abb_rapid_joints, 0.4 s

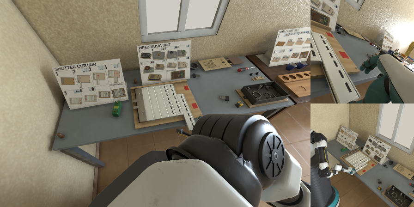R joints -50 24 101 -58 -63 132, 127 -481 828, 23 -40 -89, 20 -87 45, 72, tips 15 3 125, 24 90 125, 7 90 126, -10 40 66, -21 39 60. Torso joints 449. Base. Head -42 54. Camera 41 -53 1542, 44 -39 -81, -67 -74 0
MoveAbsJ [-50.3,23.8,100.6,-58.0,-63.3,131.9], vmax, fine, tool0;
g_MoveTo 72.4;
Set_thumb [15.2,2.9,124.5];
Set_index [23.6,90.2,125.5];
Set_middle [6.6,90.5,125.6];
Set_ring [-9.8,40.3,65.7];
Set_little [-21.1,39.1,59.6];
Set_torso [449.0];
Set_base [0.0,0.0,0.0];
Set_head [-41.9,54.1];

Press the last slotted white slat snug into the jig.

MoveAbsJ [-39.2,28.5,95.4,-49.5,-62.8,124.8], vmax, fine, tool0;
g_MoveTo 72.1;
Set_thumb [15.3,3.1,124.6];
Set_index [23.8,90.7,125.5];
Set_middle [6.5,91.0,125.5];
Set_ring [-9.9,40.2,65.6];
Set_little [-20.8,39.1,59.6];
